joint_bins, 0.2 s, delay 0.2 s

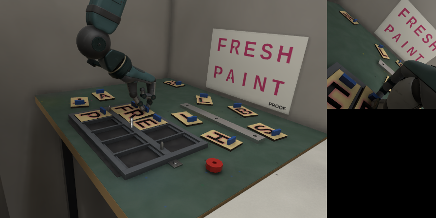R joints 49 86 117 -69 0, 325 -283 37, 11 -12 -99, 64 -75 16, 0, tips 15 41 124, 16 58 125, 6 44 63. Torso joints 914. Base. Camera -320 -415 285, 93 11 -36, 14 -99 5

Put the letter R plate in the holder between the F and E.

128 129 127 128 128 0 128 128 128 128 128 128 128 128 128 128 128 128 128
